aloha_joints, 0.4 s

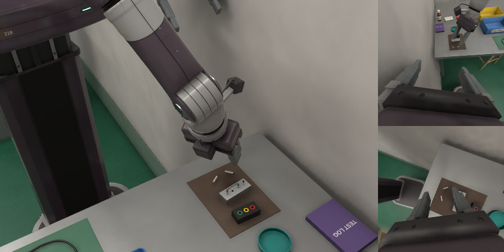R joints -31 71 17 56 41 40 64, 450 156 894, -17 39 -90, 91 41 0, 55. L joints 101 -10 72 128 81 49 -29, 212 289 1058, 78 -8 -62, -27 -94 -22, 94. Torso joints 847. Camera 886 -244 1470, -61 45 -65, 62 79 -3
[1.763, -0.173, 1.251, 2.231, 1.418, 0.860, -0.503, 1.00, -0.541, 1.237, 0.296, 0.973, 0.709, 0.707, 1.123, 0.59, 0.847]

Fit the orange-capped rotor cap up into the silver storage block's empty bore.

[1.763, -0.173, 1.251, 2.231, 1.418, 0.860, -0.503, 1.00, -0.528, 1.299, 0.308, 0.933, 0.748, 0.683, 1.078, 0.20, 0.847]
